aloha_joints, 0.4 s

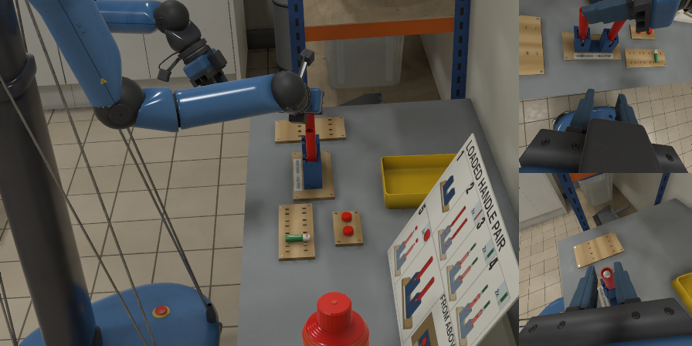R joints -14 7 83 50 -69 107, 509 53 163, 17 78 -60, 98 -22 0, 28. L joints -32 -29 127 0 -63 19, 340 55 179, 49 -30 -82, -27 -94 19, 36. Torso joints 785. Base. Camera 509 -1600 1075, -6 84 -54, 100 2 -8
[-0.551, -0.505, 2.218, 0.005, -1.100, 0.329, 0.38, -0.238, 0.131, 1.442, 0.872, -1.212, 1.866, 0.30, 0.785, 0.000, 0.000, 0.000]

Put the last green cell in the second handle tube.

[-0.552, -0.506, 2.219, 0.004, -1.099, 0.330, 0.38, -0.186, 0.030, 1.653, 0.720, -1.260, 1.695, 0.30, 0.785, 0.000, 0.000, 0.000]
